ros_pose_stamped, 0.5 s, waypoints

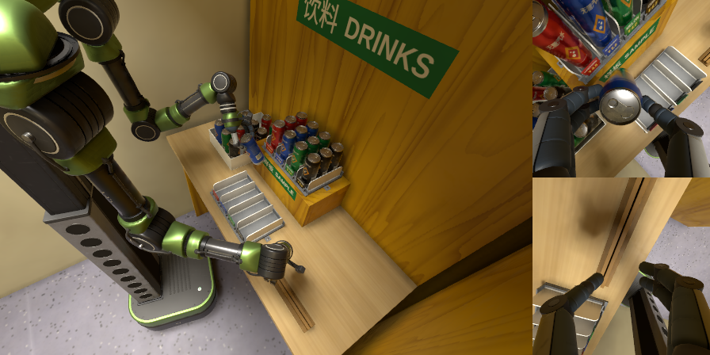R 474 -379 130, 0 -1 -100, -71 -70 1, 49, tips 0 -33 145, 12 32 146, -12 33 146. L 486 87 303, 45 -13 -88, -54 -82 -16, 49, tips 0 33 145, 12 -33 146, -12 -32 146. Base. Camera 293 -662 1010, 23 60 -77, 96 -29 6
right_pose: {position: {x: 0.4743, y: -0.3791, z: 0.1304}, orientation: {x: 0.923, y: -0.384, z: -0.001, w: 0.004}}
right_gripper: {position: 0.0489}
right_thumb: {thumb_x: 0.0000, thumb_y: -0.0334, thumb_z: 0.1451}
right_index: {index_x: 0.0115, index_y: 0.0325, index_z: 0.1462}
right_middle: {middle_x: -0.0115, middle_y: 0.0326, middle_z: 0.1462}
left_pose: {position: {x: 0.4858, y: 0.0872, z: 0.3035}, orientation: {x: -0.924, y: 0.296, z: -0.243, w: 0.008}}
left_gripper: {position: 0.0489}
left_thumb: {thumb_x: 0.0000, thumb_y: 0.0334, thumb_z: 0.1447}
left_index: {index_x: 0.0115, index_y: -0.0328, index_z: 0.1463}
left_middle: {middle_x: -0.0115, middle_y: -0.0324, middle_z: 0.1463}
base: {forward: 0.0000, left: 0.0000, turn_left: 0.000}

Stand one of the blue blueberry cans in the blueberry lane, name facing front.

right_pose: {position: {x: 0.4742, y: -0.3792, z: 0.1304}, orientation: {x: 0.923, y: -0.384, z: -0.001, w: 0.003}}
right_gripper: {position: 0.0494}
right_thumb: {thumb_x: 0.0000, thumb_y: -0.0337, thumb_z: 0.1452}
right_index: {index_x: 0.0115, index_y: 0.0327, index_z: 0.1461}
right_middle: {middle_x: -0.0115, middle_y: 0.0329, middle_z: 0.1461}
left_pose: {position: {x: 0.4972, y: 0.0211, z: 0.2935}, orientation: {x: -0.992, y: 0.124, z: -0.015, w: -0.004}}
left_gripper: {position: 0.0344}
left_thumb: {thumb_x: 0.0000, thumb_y: 0.0120, thumb_z: 0.1389}
left_index: {index_x: 0.0115, index_y: -0.0160, index_z: 0.1423}
left_middle: {middle_x: -0.0115, middle_y: -0.0155, middle_z: 0.1424}
base: {forward: 0.0000, left: -0.0004, turn_left: 0.000}
